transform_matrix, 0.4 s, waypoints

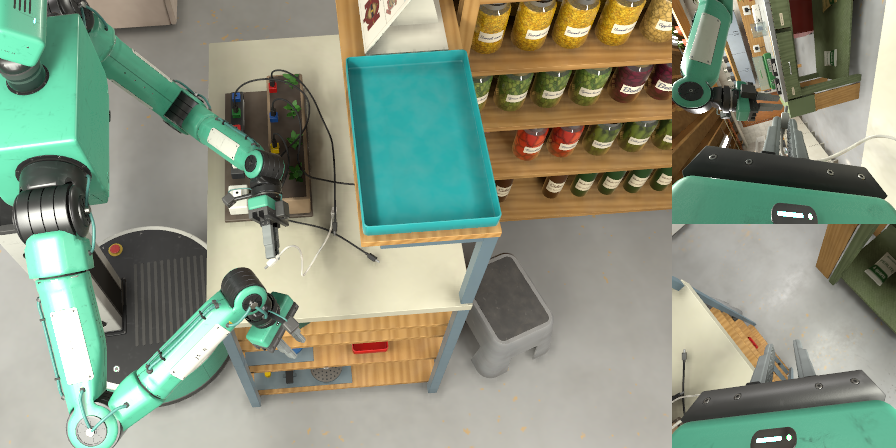R 484 -478 202, 38 -27 -89, -58 -82 1, 28. L 462 -265 215, -3 -98 -20, 38 17 -91, 11. Base. Camera 512 -987 1649, 6 47 -88, 99 -15 -1
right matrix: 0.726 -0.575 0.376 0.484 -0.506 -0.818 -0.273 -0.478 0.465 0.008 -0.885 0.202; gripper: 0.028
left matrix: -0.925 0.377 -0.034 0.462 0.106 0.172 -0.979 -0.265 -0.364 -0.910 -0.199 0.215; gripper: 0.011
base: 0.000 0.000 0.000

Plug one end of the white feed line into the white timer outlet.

right matrix: 0.726 -0.575 0.376 0.484 -0.506 -0.818 -0.273 -0.477 0.465 0.008 -0.885 0.202
left matrix: -0.948 0.293 -0.120 0.456 0.246 0.443 -0.862 -0.263 -0.200 -0.847 -0.492 0.252; gripper: 0.000
